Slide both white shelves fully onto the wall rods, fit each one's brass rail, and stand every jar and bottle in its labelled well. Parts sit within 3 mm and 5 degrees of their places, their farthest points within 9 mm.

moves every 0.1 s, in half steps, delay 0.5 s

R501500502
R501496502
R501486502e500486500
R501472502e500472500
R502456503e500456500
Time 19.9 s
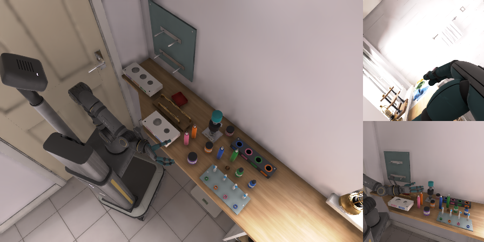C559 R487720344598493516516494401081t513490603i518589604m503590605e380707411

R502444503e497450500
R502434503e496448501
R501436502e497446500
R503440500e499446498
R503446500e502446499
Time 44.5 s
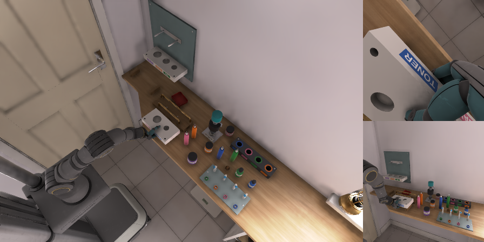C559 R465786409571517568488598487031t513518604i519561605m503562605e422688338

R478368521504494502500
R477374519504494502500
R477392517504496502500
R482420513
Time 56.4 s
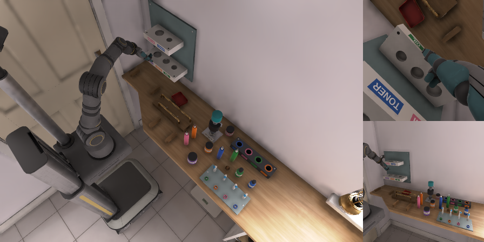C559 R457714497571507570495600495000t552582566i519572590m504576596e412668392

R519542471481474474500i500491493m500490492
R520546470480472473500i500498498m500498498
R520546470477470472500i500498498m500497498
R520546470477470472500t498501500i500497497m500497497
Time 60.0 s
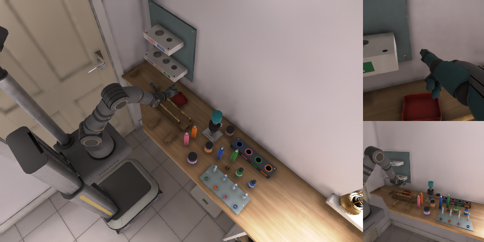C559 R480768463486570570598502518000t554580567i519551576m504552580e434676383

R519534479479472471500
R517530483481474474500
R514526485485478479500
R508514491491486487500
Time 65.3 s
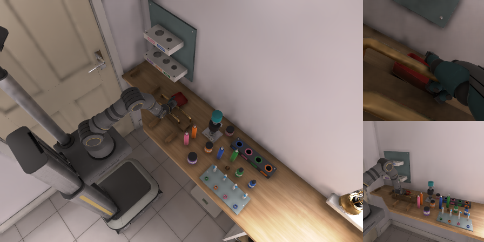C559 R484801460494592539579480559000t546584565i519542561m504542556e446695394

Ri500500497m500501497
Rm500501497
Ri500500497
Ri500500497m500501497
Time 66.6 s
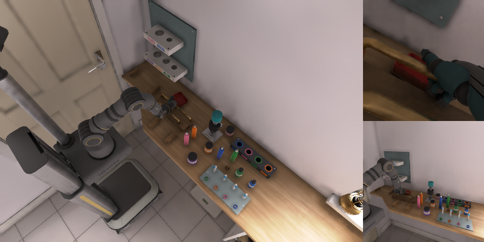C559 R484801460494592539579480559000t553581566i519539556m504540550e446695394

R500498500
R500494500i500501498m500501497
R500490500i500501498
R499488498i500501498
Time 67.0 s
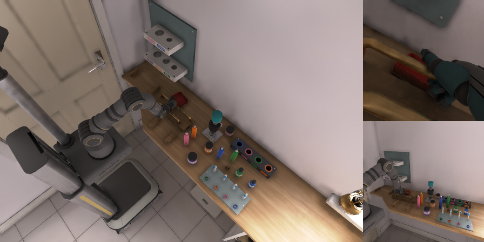C559 R484801460494592539579480559000t553581566i519538553m504539548e446695394

R499488498i500501498
R502486499i500501498
R502484499502500499500i500501498
R502480499
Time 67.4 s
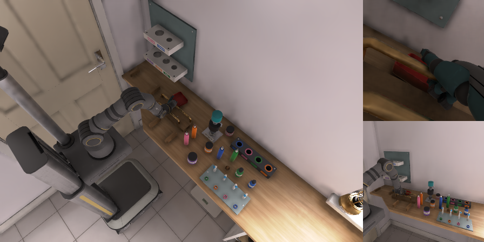C559 R484800460494592539579480559000t554581566i519538550m504538546e446695394

R499474498
R500470500m500501499
R500468500
R500478500
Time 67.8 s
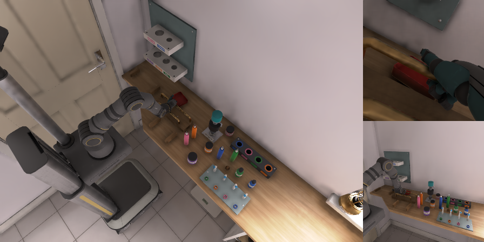C559 R484798460494592539578480559000t554581566i519538549m504538545e445693394

hold
Ri501502499m500503499
hold
hold
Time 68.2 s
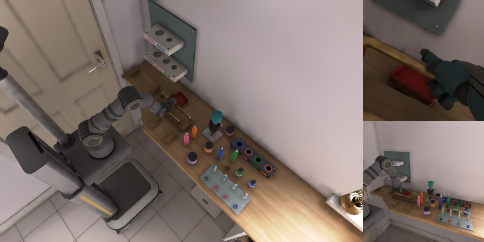C559 R483794460494592540578479559000t554580566i519538548m504538545e444691392

R495474506i500502499
R485450516500500497500
R466424538502498493500
R447414556506498491500
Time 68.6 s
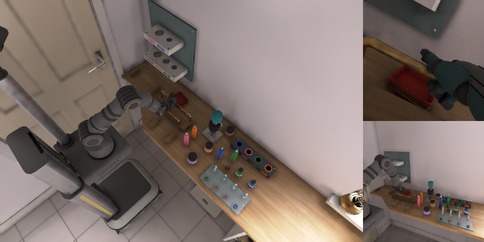C559 R483792460494591540578479559000t554580566i519538548m504538545e443689391

R438410570507498490500
R435408577508498491500
R440410584508498491500
R446412589508498494500
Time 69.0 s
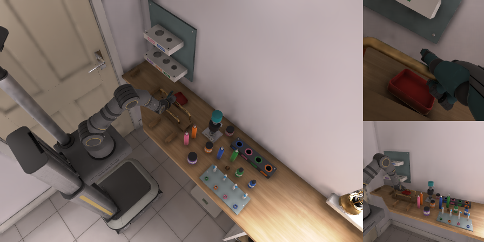C559 R482788461495591540578479558000t554580566i519539547m504538545e441686391

R453414594508498494500
R457418601506498495500
R462426607506500495500
R468438615508502494500
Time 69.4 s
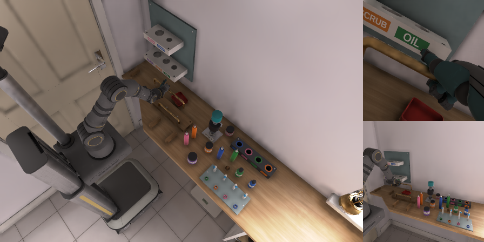C559 R472773473500590544576472558000t554580566i519539547m504538545e430678395

R477454621507502492500
R484468623508502491500
R491482606507502492500
R495490581505502494500
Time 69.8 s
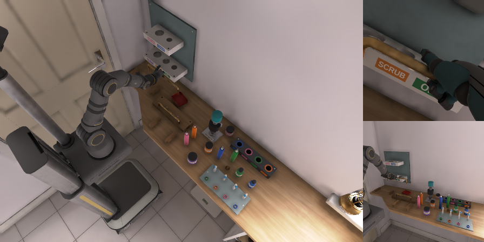C559 R464758489502588548575467558000t554580566i519539547m504538545e420674398

R499496546
R501498522503502498500
hold
R503498498
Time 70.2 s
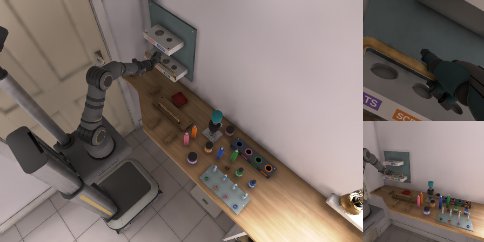C559 R460751510506586551574462556000t554580566i519539547m504538545e412678409

hold
R502498496
R502502496495498504500
R499506496490498510500
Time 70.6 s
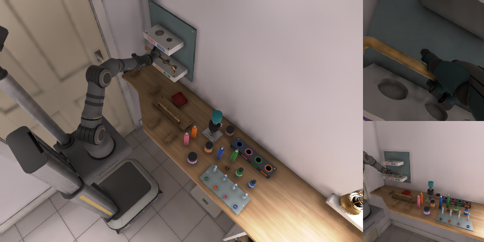C559 R460750519508585553574459554000t554580566i519539547m504538545e408683417

R498508494485498513500
R495508494486498515500
R498508494488498511500
R499510496492498509500
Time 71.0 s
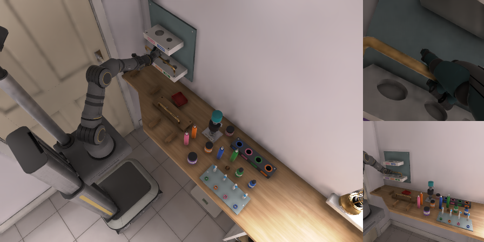C559 R460750518508584553574459554000t554580566i519539547m504538545e408683417

R500512497
R500516497
R502516499
R502518499
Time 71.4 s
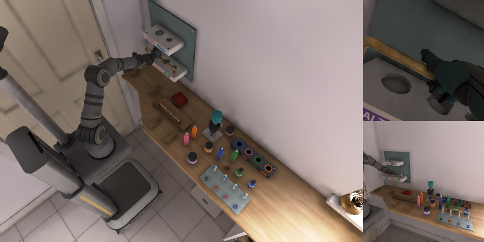C559 R459752518501588547576469557000t554580566i519539547m504538545e406684418

hold
hold
hold
hold
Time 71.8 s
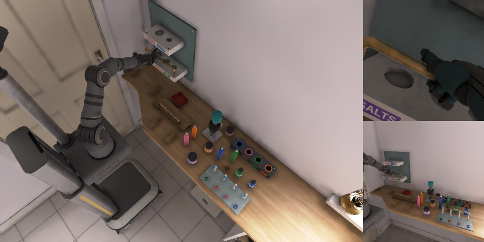C559 R459754517498590544576473559000t554580566i519539547m504538545e406685419

R502506496
R502514496
R502520496500500503500
R503518498
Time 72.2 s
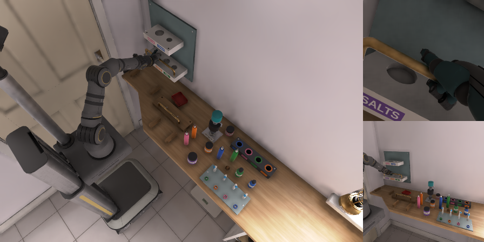C559 R459756517499590544576472559000t554580566i519539547m504538545e407686419

R503512498
R503506498
hold
hold
Ri500501497m500502497
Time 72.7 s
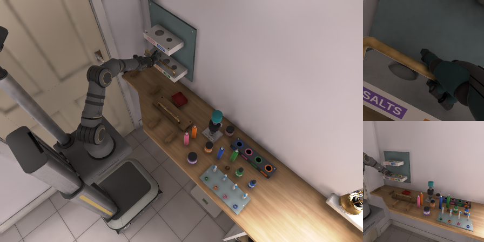C559 R458759517498590544576473559000t554580566i519539547m504538545e408686419

R503498498500500500500i500500503m500500503
Ri500504513m500503518
Ri499507522m500510529
R502500499i499510520
Ri501509512
Rt500500501i501505505m499504505
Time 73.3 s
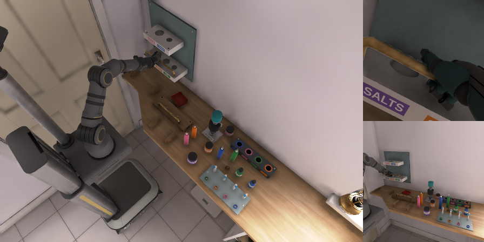C559 R458760517498590543576473559000t554580566i519538547m504538545e408687420

Ri500502504m500505506
R503496500i500503505m500508509
R504488499m501509509
R510478500m501507508
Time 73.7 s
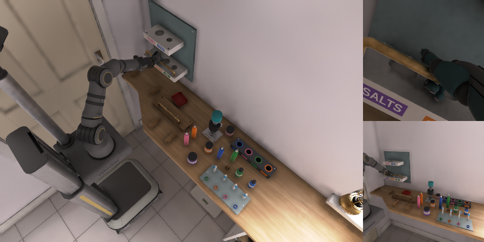C559 R459759517498590543576473559000t554580566i519545569m505545571e408687420

R517468500m500501502
R518454494m499497498
R515442484m499496497
R497432462
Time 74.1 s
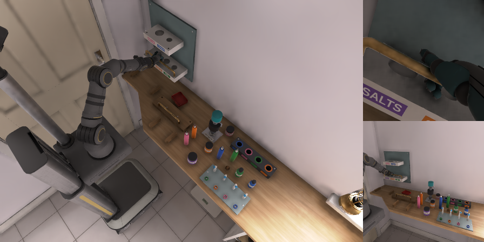C559 R459759517498590543576473559000t554580567i519550575m504552579e408687419

R480432443m500499499
R463452418498502501500
R457480400496504498500
R480518388492506496500
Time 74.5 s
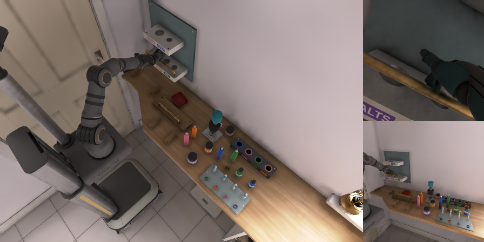C559 R461754517498590543576473559000t554580567i519551576m504554582e407686419

R512546385489508495500
R543564386488510497500
R553572389488508501500
R555574393490504503500
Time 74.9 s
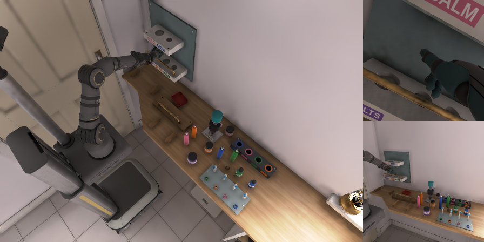C559 R456743505499590543577473558000t554580567i519551576m504552581e402674407

R554574394494500505500
R554574394498498507500
R552574392499498508500
R552574392500498507500
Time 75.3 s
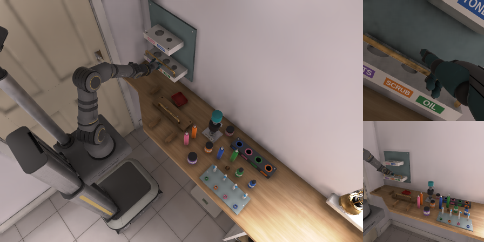C559 R459751488503592538579474556000t554580567i519551576m504552581e404670400

R552572392502496506500
R551572391506496505500
R548568393509496506500
R540558409
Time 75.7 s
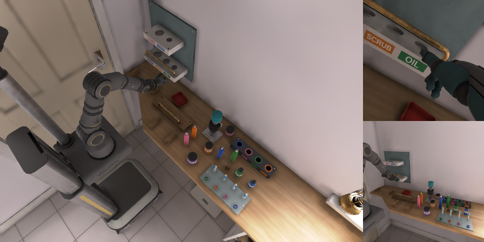C559 R468763470501594535579478557000t554580567i519551576m504552581e416669392

R531544430505498504500
R518526460
hold
hold
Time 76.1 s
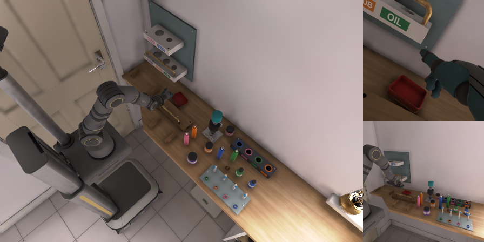C559 R476776452497593537579480558000t554580567i519551576m504552581e429673383

R502500499500500500500
hold
hold
R501520512
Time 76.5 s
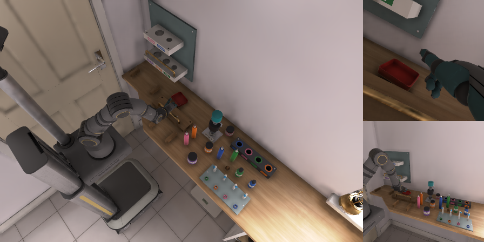C559 R481783440494592540579479558000t554580567i519551576m504552581e438679375

R500542520
R497560527
R496562525
R490556517
R485548511i500497496m500497495
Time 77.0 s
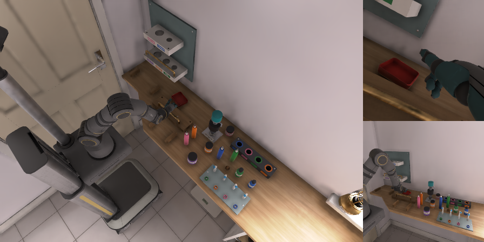C559 R481783440494592540579479558000t554580567i519551576m504552581e439679374

R480538500i500499499m500499499
R479528495t499501500i500499498m500499498
R482518493t498501499i500498498m500498498
Rt499500500i500498497m500497497
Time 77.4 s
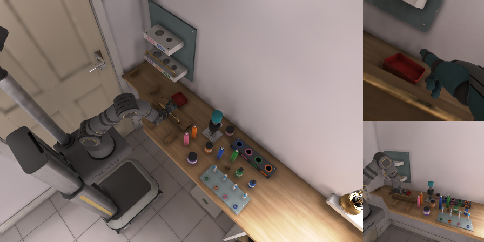C559 R480791444494592540579480558000t554580567i519551576m504552581e444685379

R496504498i500497496m500497496
Rt497501499i500497496m500497495
R498500501500498500500t496502499i500498496m500497495
R500500500t496502499i500498496m500498496
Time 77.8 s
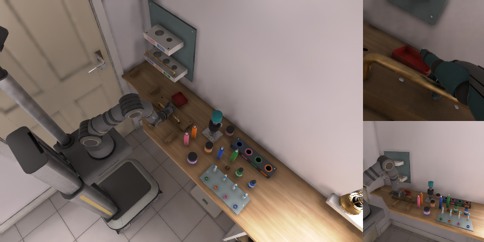C559 R477798445494592540579480558000t554580567i519549574m504551578e447690382

R501500502t496502499i500498496m500498496
R504502502i500499496m500498496
R504502505t497501499m500499497
R504504505i500499498
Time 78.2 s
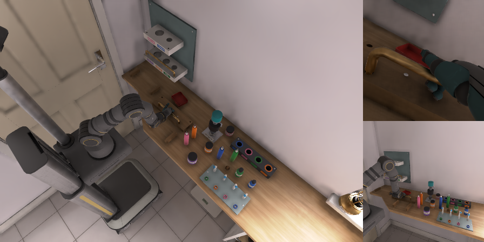C559 R476800444494592540579479558000t552581567i519546569m504547573e447691382

Rm500499498
Ri500500498
Ri500500498m500499498
Rm500499498
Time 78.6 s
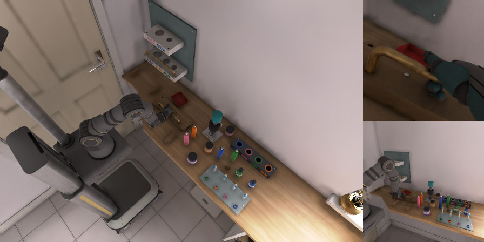C559 R476800444494592540578479559000t547583566i519544565m504544568e447691382

Ri500500498
Rm500500498
Ri500500498m500500498
Rt502499501m500500498
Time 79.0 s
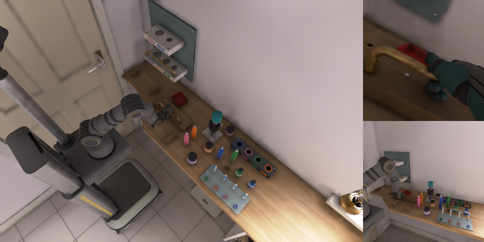C559 R477801445494592540578479559000t545584565i519543563m504543565e448691383

Rt504498501i500500498m500500498
Rt506497502m500500498
Rt507497502i500500498m500500498
Ri500500498m500500497
Ri500500498
Ri500500498m500500497
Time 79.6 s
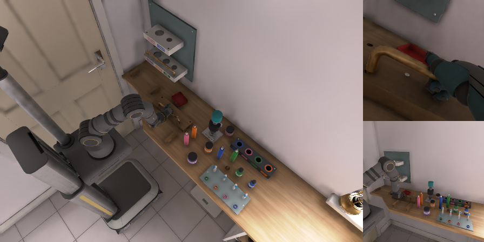C559 R477801445494592540578479559000t546584565i519543560m504543562e448691383

Ri500500497m500500497
hold
Rm500500497
Ri501500497
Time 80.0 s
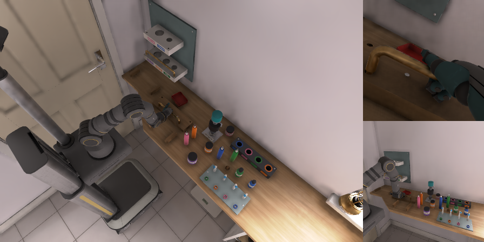C559 R477801445494592540578479559000t553581567i519542559m504543559e448691383

Rm500500497
hold
Ri500500497m500500497
hold
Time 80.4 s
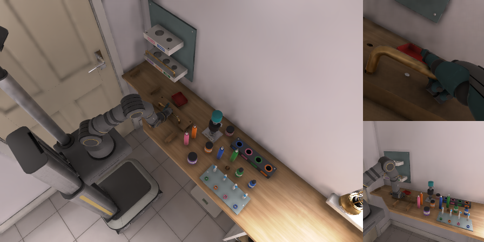C559 R477801445494592540578479559000t553581567i519542557m504543556e448691383

hold
R501496502i500500498m500501497
R501492502
R501488502i500500498m500501497
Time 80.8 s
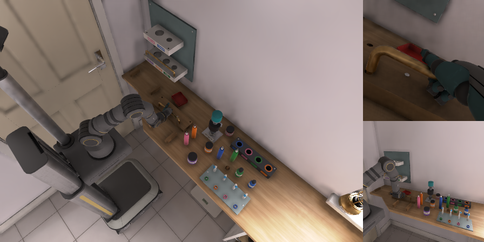C559 R477801445494592540578479559000t553581567i519541555m504542554e448691383

R500486500500502500500i500501498m500501497
R499486498
R499486498t498501499i500501498m500501497
R500480500
R502474499t497501499i500501498m500501497
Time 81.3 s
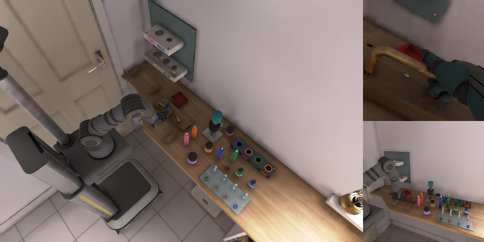C559 R477800445494592540578479559000t553581567i519540552m504541552e448691383

R502470499t496502499i500501499m500501499
R500470500t495502499m500501499
R500480500i500501499m500501498
R500488500
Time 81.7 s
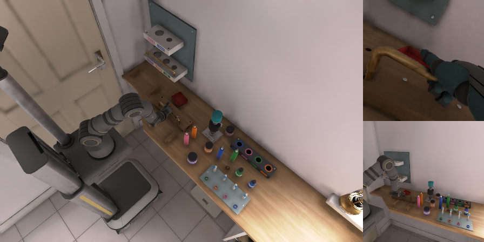C559 R477798445495592540579479558000t553581567i519540550m504540550e446689382

Ri500501497m500502496
Rt499500500
Rm500502496
R500498500
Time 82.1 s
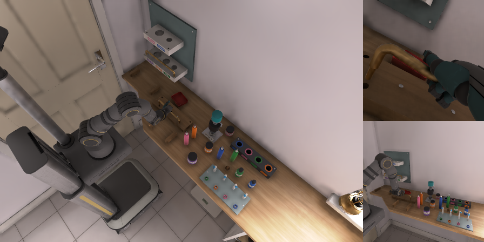C559 R477794445495592540579479558000t549583566i519540549m504539549e444686381

R500484500
R501468502
R500454503499500498500
R499450506
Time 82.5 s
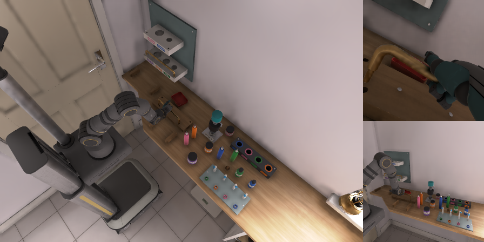C559 R477792445494592540579479558000t546584565i519539548m504539547e443685381

R491440519497500500500
R486430532496500498500
R478414551495498496500
R470402564494498495500
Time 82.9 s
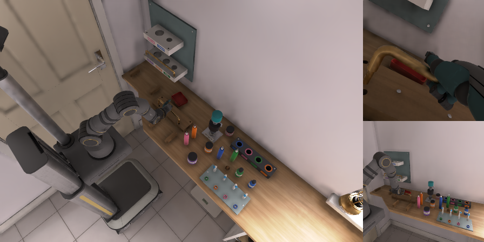C559 R477790445494592540579479558000t546584565i519538547m504538545e442683380

R468394571494498495500
R467388574494498495500
R469386570495498496500
R474384566495498496500
